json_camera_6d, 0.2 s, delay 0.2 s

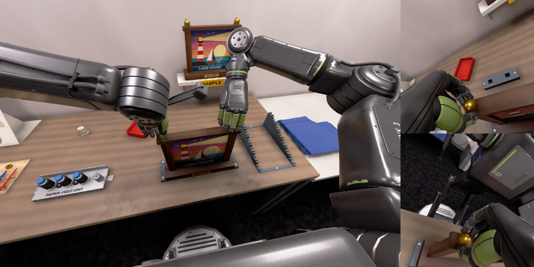R 112 -31 438, 0 67 74, -12 73 -67, 18, tips 15 31 123, 22 65 125, 4 63 125, -12 59 122, -28 61 109. L -116 2 409, -1 67 75, 45 67 -59, 18, tips 15 -30 124, 21 -64 126, 4 -61 125, -13 -57 122, -28 -58 110. Base. Camera 553, 0 -67 -74
{"right": {"position": [0.112, -0.031, 0.438], "rotation": [0.992, 0.088, -0.086, -0.122, 0.734, -0.668], "gripper": 0.018, "thumb": [0.015, 0.031, 0.123], "index": [0.022, 0.065, 0.125], "middle": [0.004, 0.063, 0.125], "ring": [-0.012, 0.059, 0.122], "little": [-0.028, 0.061, 0.109]}, "left": {"position": [-0.116, 0.002, 0.409], "rotation": [0.892, -0.334, 0.305, 0.452, 0.667, -0.593], "gripper": 0.018, "thumb": [0.015, -0.030, 0.124], "index": [0.021, -0.064, 0.126], "middle": [0.004, -0.061, 0.125], "ring": [-0.013, -0.057, 0.122], "little": [-0.028, -0.058, 0.110]}, "base": [0.000, 0.000, 0.000]}

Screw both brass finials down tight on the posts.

{"right": {"position": [0.112, -0.030, 0.438], "rotation": [0.659, 0.554, -0.509, -0.752, 0.491, -0.439], "gripper": 0.003, "thumb": [0.016, 0.045, 0.119], "index": [0.021, 0.055, 0.123], "middle": [0.004, 0.058, 0.123], "ring": [-0.012, 0.060, 0.122], "little": [-0.028, 0.061, 0.109]}, "left": {"position": [-0.116, 0.003, 0.408], "rotation": [0.967, 0.192, -0.168, -0.255, 0.720, -0.645], "gripper": 0.003, "thumb": [0.016, -0.043, 0.121], "index": [0.020, -0.055, 0.123], "middle": [0.004, -0.059, 0.124], "ring": [-0.013, -0.057, 0.122], "little": [-0.028, -0.059, 0.110]}, "base": [0.000, 0.000, 0.000]}
